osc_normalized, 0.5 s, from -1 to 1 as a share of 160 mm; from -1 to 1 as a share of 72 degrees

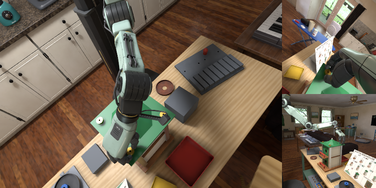R 581 -544 340, 1 1 -100, -7 -100 -1, 17, tips 18 38 148, 31 73 150, 7 74 149, -13 50 69. Base. Camera 770 -559 915, -43 31 -85, 78 60 -18

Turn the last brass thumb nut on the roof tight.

[0.002, -0.001, 0.001, -0.001, 0.001, -0.320, 0.96, 0.000, 0.000, 0.000, 0.000, 0.000, 0.000, 0.000, 0.000, 0.000, 0.000, 0.014, -0.008, 0.000, 0.000, 0.000]
